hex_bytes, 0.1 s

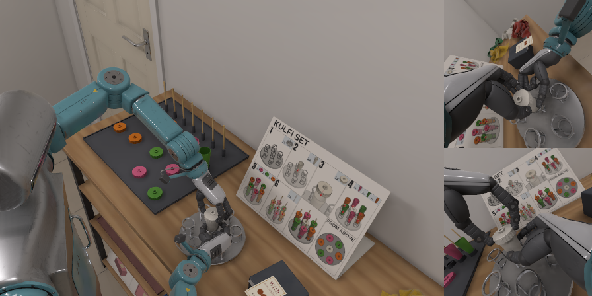R -21 1014 786, -18 34 92, 98 0 19, 16, tips 16 25 124, 16 68 125, 6 45 62. L -23 967 790, 0 100 0, -83 0 56, 41, tips 16 -18 124, 22 -72 125, 4 -75 125. Base. Camera 1083, 0 67 74, 100 -1 0

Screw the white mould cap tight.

800800800800800800FC98008008008008008008008008008028037F48068059A2BB3800800800800800800800800800800800800
